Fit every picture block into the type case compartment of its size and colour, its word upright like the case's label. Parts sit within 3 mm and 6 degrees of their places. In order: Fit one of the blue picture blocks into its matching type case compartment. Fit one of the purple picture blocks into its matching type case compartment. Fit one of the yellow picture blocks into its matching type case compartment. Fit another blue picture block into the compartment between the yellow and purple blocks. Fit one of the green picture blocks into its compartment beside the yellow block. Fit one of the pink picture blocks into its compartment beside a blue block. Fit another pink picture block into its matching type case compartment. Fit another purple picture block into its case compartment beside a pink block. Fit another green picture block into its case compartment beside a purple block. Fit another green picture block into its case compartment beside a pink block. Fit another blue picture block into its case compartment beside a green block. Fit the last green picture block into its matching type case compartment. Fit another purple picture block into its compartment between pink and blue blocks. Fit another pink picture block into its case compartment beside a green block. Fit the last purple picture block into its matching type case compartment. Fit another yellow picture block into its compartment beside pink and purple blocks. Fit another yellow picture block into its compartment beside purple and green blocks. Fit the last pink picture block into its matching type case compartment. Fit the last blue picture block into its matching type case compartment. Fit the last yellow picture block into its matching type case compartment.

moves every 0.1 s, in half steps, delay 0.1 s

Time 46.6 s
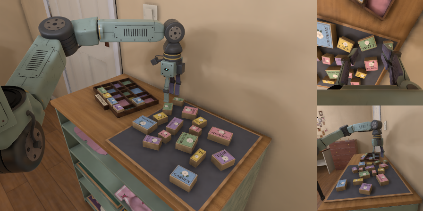C532 R518601429499600500544501590063e432540412

R573518469502484500500e567512495
R548518479502488498500
R526514490
R510510498
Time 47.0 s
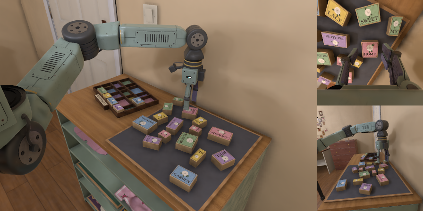C532 R531604423499600500536500593063e441542411

R502508500500500500500
hold
hold
hold
